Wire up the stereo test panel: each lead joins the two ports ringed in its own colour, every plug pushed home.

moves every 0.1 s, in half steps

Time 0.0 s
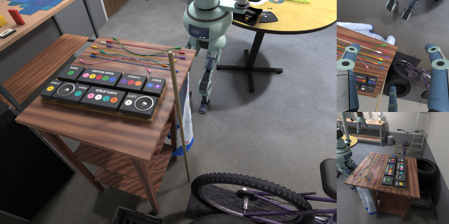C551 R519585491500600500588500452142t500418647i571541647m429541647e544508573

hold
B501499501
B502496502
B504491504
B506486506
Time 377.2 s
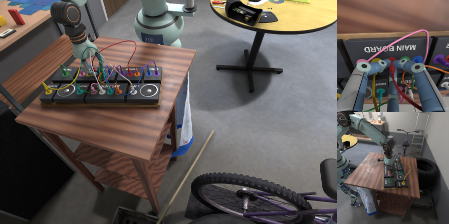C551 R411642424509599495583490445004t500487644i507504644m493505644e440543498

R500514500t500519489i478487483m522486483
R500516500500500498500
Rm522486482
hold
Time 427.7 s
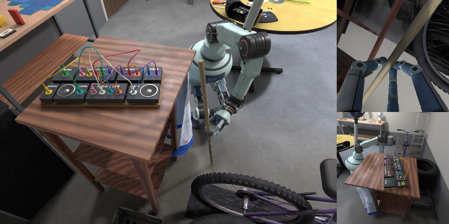C551 R544729397435523428574500433009t500477646i503505645m493505643e585628441

R448482469485496513500
R448488467485496513500
R450490469485498511500
R456494473487498509500
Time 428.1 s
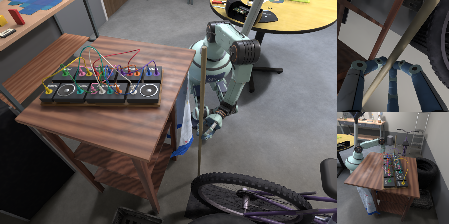C551 R531726390435507425576500435009t500477646i503505645m493505643e575633437

R463496476489498509500
R471498480494498508500
R485498487496498504500
R492500496
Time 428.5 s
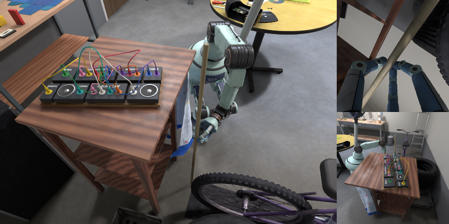C551 R526725386436501423577500436009t500477646i503505645m493505643e570637436

R496500498
R496498498
R496498498498500502500
R496500498
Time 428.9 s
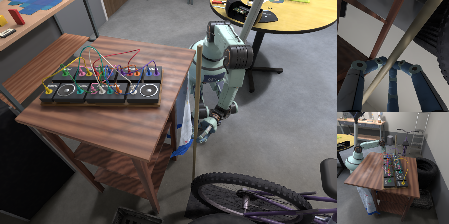C551 R525725385436500423577500436009t500477646i503505645m492505643e569638436

hold
hold
hold
R498500500
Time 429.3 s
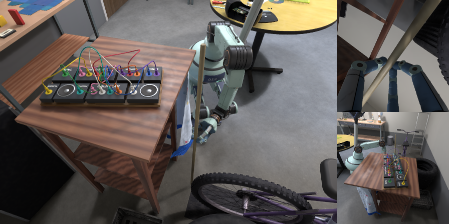C551 R525725385436499423577500436009t500477646i503505645m493505643e569638436

R496502502
R492506504i483484485
R488508505
R486508505
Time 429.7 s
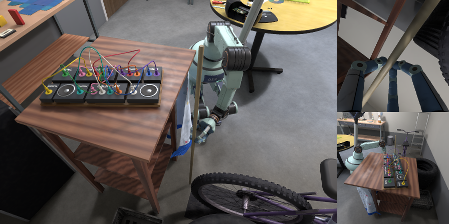C551 R522726386436499423577500436009t500477646i503505645m493505643e567640435

R488508505
R488508505
R490506503
R494502502
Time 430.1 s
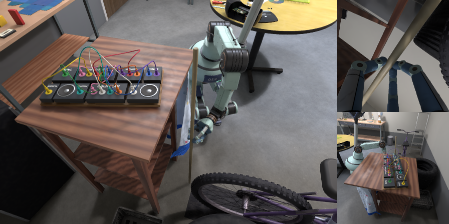C551 R520728387436499423577500436009t500477646i503505645m493505643e565641435

R498500502
hold
R500500500
hold
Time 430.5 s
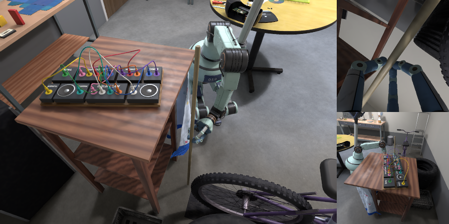C551 R520728387436499423577500436009t500477646i503505645m493505643e565641435

hold
R500502500
hold
R500502500
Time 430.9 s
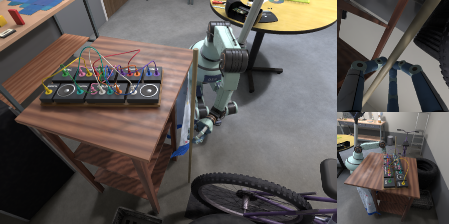C551 R520729387436499423577500436009t500477646i503505645m493505643e565642435

R500504500
R500504500
R500504500
R500504500
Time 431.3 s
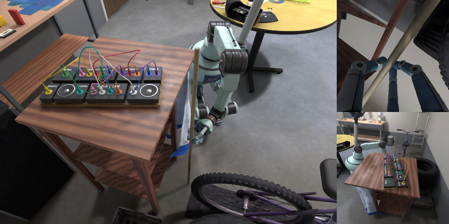C551 R520730387436499423577500436009t500477646i503505645m493505643e565643435

R500504500
R500504500
R500504500
hold
